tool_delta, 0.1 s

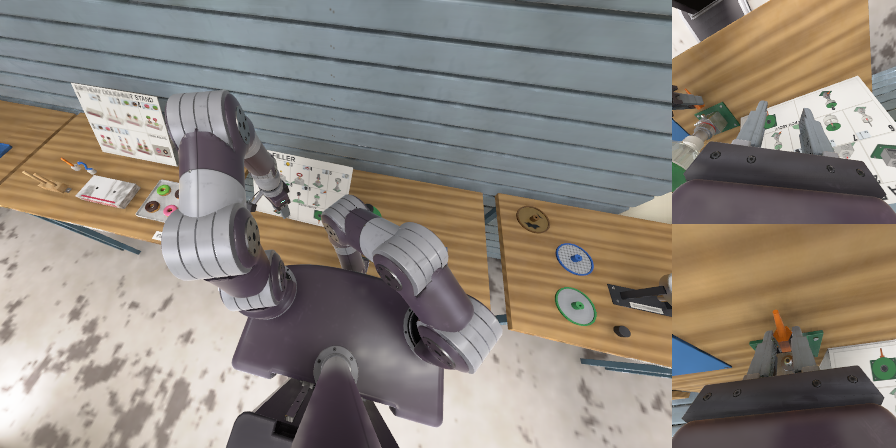R 83 893 286, 11 88 46, -97 0 23, 24. L -193 686 399, 0 100 -1, -68 1 73, 46. Base. Camera 1687, 0 90 45, 100 0 0

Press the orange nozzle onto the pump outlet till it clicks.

R499502500500500500489 B500500500
